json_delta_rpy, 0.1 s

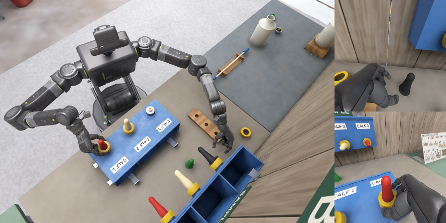R 544 -220 139, 26 54 -80, 91 -42 0, 35, tips 15 12 124, 15 79 125, 7 45 63, -10 43 56, -22 41 51. L 804 308 66, 37 -54 -75, -82 -57 0, 31, tips 15 -15 125, 15 -78 125, 7 -44 74, -10 -40 66, -21 -39 60. Base. Camera 940 -136 1150, -38 25 -89, 48 88 4

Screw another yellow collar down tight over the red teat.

{"right": {"position": {"x": -0.5, "y": 0.3, "z": 0.6}, "rotation": {"roll": -0.4, "pitch": -0.1, "yaw": -0.7}, "grip": 0.21}, "left": {"grip": 0.33}}
